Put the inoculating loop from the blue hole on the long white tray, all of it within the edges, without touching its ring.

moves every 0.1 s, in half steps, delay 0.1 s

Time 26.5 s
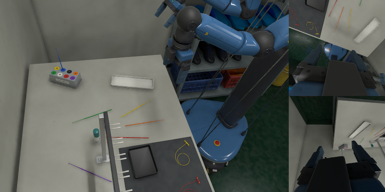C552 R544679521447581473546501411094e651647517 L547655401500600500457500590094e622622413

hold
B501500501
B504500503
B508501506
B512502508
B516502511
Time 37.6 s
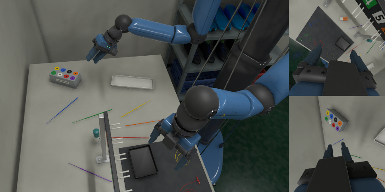C552 R459687440442578479564560548030e573648458 L537655319478597488430493571094e612636360

R469492455531438507500 L536498520485500526500
R469490455530438508500 L535498518487500525500
R469486455528438510500 L533498517487500525500
R469486455527436513500 L530496516488500523500
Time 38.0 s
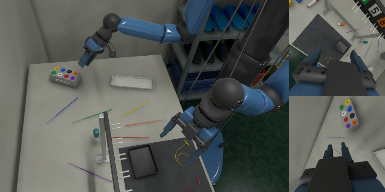C552 R452685430448581471527547584030e561647456 L545655323459589478432487572094e628644369

R469486455525436513500 L525496513491500518500
R467484454523436514500 L518498509492500513500
R467482454524436516500 L510500505496500508500
R467482454522436518500 L503500503499500504500
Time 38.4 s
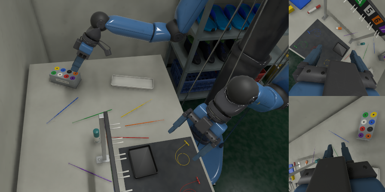C552 R444681419457582462472528592030e549644454 L549654326450582473433484573094e638647375

R467482454520436519500
R465482454519438519500 L500500500
R465482456517440520500
R468484458515444521500
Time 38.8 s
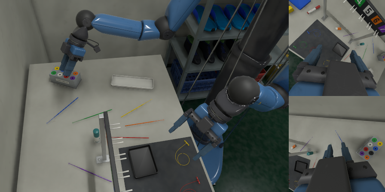C552 R437678409463582455434511574030e537639451 L549654326450582473434483573094e639647375

R470484459510456518500
R472486463505472511500
R480490475504486505500
R490494487
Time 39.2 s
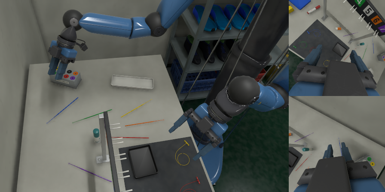C552 R431675401467581451417500556030e528635447 L549654326450582473434483573094e639647375

hold
hold
hold
hold
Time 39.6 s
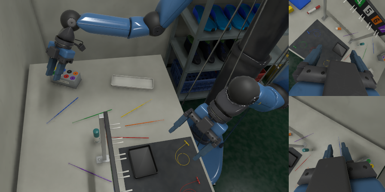C552 R431675401467581451417500556030e528634447 L549654326450582473434483573094e639647375

hold
hold
R501500502
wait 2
R500498500
hold
R500500494 B500500498
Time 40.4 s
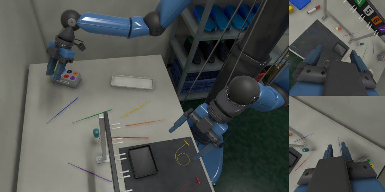C552 R431675401467581451417500556030e528634447 L549654326450582473434483573094e639647375

R501500483500498500500 B499500495
R501498475500496500500 B498501492
R503498468500494500500 B498501488
R504498459500494500500 B498501485
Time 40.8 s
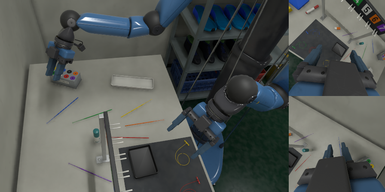C552 R430675401467581451417500556030e527633448 L547654328449582474435483575094e638647375

R504500451500494500500 B497501483
R502500445500492500500 B497502481
R502498441501492502500 B497502480
R504498440500492500500 B496502479
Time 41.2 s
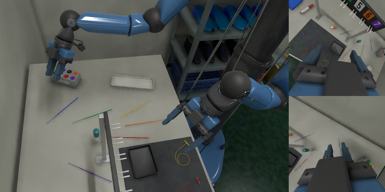C552 R430675401467581452417500556030e527631449 L542654333448582477440484578094e636647375

R504498440498492501500 B496502479
R504498440498490501500 B496502479
R505498442500490500500 B497502480
R503500449500494500500 B497501481
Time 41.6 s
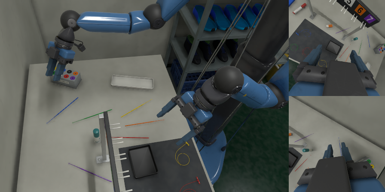C552 R431675401467581451417500556030e527627451 L538654339446582480445484582094e634647375

R502500453500494500500 B497501483
R503500461500494500500 B497501486
R501498470500496500500 B498501489
R502498479500498500500 B499501492
